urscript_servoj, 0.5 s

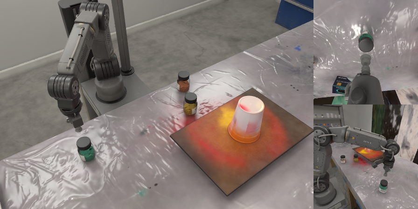R joints 12 13 -28 93 6 76 -40, 427 -260 1058, 0 0 -100, 0 100 0, 40. Torso joints 401. Base. Camera 1137 -348 1812, -62 35 -70, 53 85 -4
servoj([0.2059, 0.2288, -0.4845, 1.6145, 0.1094, 1.3254, -0.7066])
rq_move(0)
set_torso([0.401])
set_base([0.000, 0.000, 0.0000])

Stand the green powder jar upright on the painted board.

servoj([0.2095, 0.2648, -0.4725, 1.7072, 0.1282, 1.2005, -0.7147])
rq_move(255)
